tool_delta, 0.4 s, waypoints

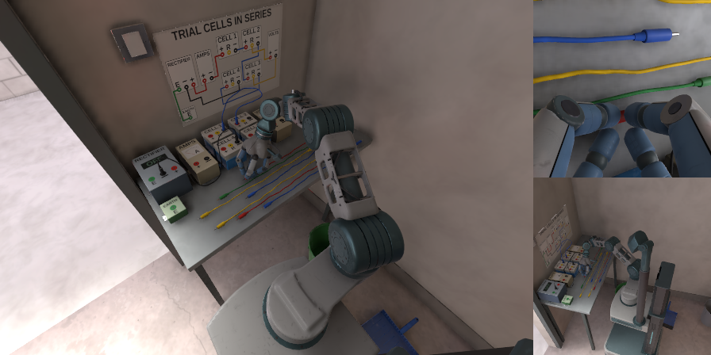R -69 667 585, -34 90 -27, -94 -31 16, 13, tips 0 -16 158, 16 0 158, 0 17 158, -17 0 158. Base. Head -34 50. Camera 696, 0 77 64, 100 0 0

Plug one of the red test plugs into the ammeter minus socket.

R499498503500500500496t500502500i498500500m500498500r503500500 B500500500
